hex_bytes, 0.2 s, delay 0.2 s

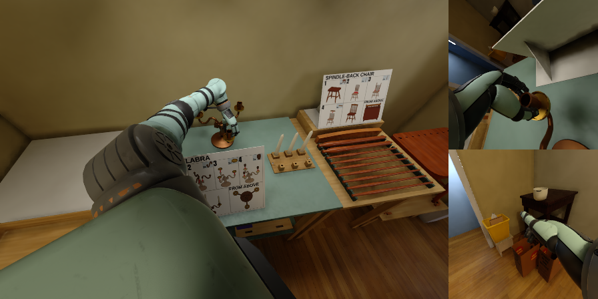R 646 450 -482, 56 67 49, 65 0 -76, 0, tips 54 81 67, 19 68 88, 4 70 94. L 22 583 593, -1 100 2, -71 -3 70, 34, tips 15 -15 105, 20 -63 106, 5 -62 105. Base. Head 54 50. Camera 786, 0 77 64, 100 0 0

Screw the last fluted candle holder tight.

8038038098027F8802FFF8008008008008008008008008007F68038047ED80233493B7F47FD800800800800800800800800800800800800
